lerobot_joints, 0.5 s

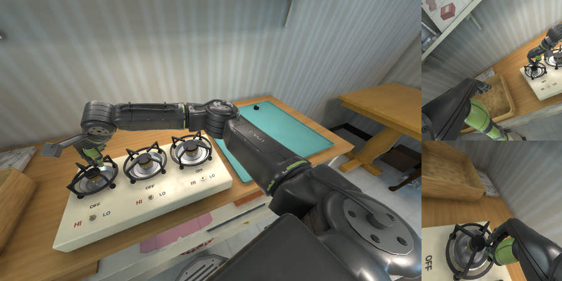R joints 88 7 -82 80 65 -63 42, 539 127 988, -1 10 -100, 81 59 5, 0, tips 15 39 123, 23 54 125, 3 53 125, -11 43 56, -22 42 51. L joints 27 122 18 102 122 -89 20, 304 389 1288, 0 0 -100, -100 0 0, 96, tips 15 12 123, 21 -106 124, 4 -106 125, -13 -107 122, -28 -104 102. Torso joints 390. Base. Head -32 43. Camera 92 -41 1364, 62 -38 -68, -52 -85 0
{"right_j1.pos": 87.7, "right_j2.pos": 7.2, "right_j3.pos": -81.5, "right_j4.pos": 80.1, "right_j5.pos": 64.8, "right_j6.pos": -63.1, "right_j7.pos": 41.7, "right_grip.pos": 0, "right_thumb_x.pos": 14.5, "right_thumb_y.pos": 38.8, "right_thumb_z.pos": 123.4, "right_index_x.pos": 22.5, "right_index_y.pos": 53.6, "right_index_z.pos": 125.0, "right_middle_x.pos": 2.9, "right_middle_y.pos": 53.3, "right_middle_z.pos": 124.7, "right_ring_x.pos": -10.6, "right_ring_y.pos": 42.8, "right_ring_z.pos": 56.1, "right_little_x.pos": -22.1, "right_little_y.pos": 41.9, "right_little_z.pos": 51.2, "left_j1.pos": 27.3, "left_j2.pos": 121.9, "left_j3.pos": 18.1, "left_j4.pos": 102.3, "left_j5.pos": 122.0, "left_j6.pos": -89.3, "left_j7.pos": 19.9, "left_grip.pos": 100, "left_thumb_x.pos": 15.0, "left_thumb_y.pos": 12.0, "left_thumb_z.pos": 123.1, "left_index_x.pos": 21.1, "left_index_y.pos": -105.6, "left_index_z.pos": 124.2, "left_middle_x.pos": 4.0, "left_middle_y.pos": -106.2, "left_middle_z.pos": 125.3, "left_ring_x.pos": -12.6, "left_ring_y.pos": -106.9, "left_ring_z.pos": 121.5, "left_little_x.pos": -28.1, "left_little_y.pos": -104.4, "left_little_z.pos": 102.2, "t1.pos": 389.8, "forward.pos": 0.0, "left.pos": 0.0, "turn_left.pos": 0.0, "pan.pos": -31.5, "tilt.pos": 43.0}

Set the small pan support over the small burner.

{"right_j1.pos": 88.3, "right_j2.pos": 7.6, "right_j3.pos": -81.0, "right_j4.pos": 80.5, "right_j5.pos": 65.4, "right_j6.pos": -63.8, "right_j7.pos": 41.5, "right_grip.pos": 31, "right_thumb_x.pos": 15.0, "right_thumb_y.pos": 24.4, "right_thumb_z.pos": 123.7, "right_index_x.pos": 23.9, "right_index_y.pos": 69.4, "right_index_z.pos": 124.7, "right_middle_x.pos": 6.6, "right_middle_y.pos": 68.7, "right_middle_z.pos": 124.9, "right_ring_x.pos": -10.6, "right_ring_y.pos": 41.7, "right_ring_z.pos": 60.1, "right_little_x.pos": -21.6, "right_little_y.pos": 40.3, "right_little_z.pos": 55.3, "left_j1.pos": 27.3, "left_j2.pos": 121.9, "left_j3.pos": 18.1, "left_j4.pos": 102.2, "left_j5.pos": 122.0, "left_j6.pos": -89.3, "left_j7.pos": 19.9, "left_grip.pos": 100, "left_thumb_x.pos": 15.0, "left_thumb_y.pos": 12.0, "left_thumb_z.pos": 123.1, "left_index_x.pos": 21.1, "left_index_y.pos": -105.6, "left_index_z.pos": 124.2, "left_middle_x.pos": 4.0, "left_middle_y.pos": -106.2, "left_middle_z.pos": 125.3, "left_ring_x.pos": -12.6, "left_ring_y.pos": -106.9, "left_ring_z.pos": 121.5, "left_little_x.pos": -28.1, "left_little_y.pos": -104.4, "left_little_z.pos": 102.2, "t1.pos": 389.7, "forward.pos": 0.0, "left.pos": -0.1, "turn_left.pos": 0.0, "pan.pos": -31.5, "tilt.pos": 43.0}
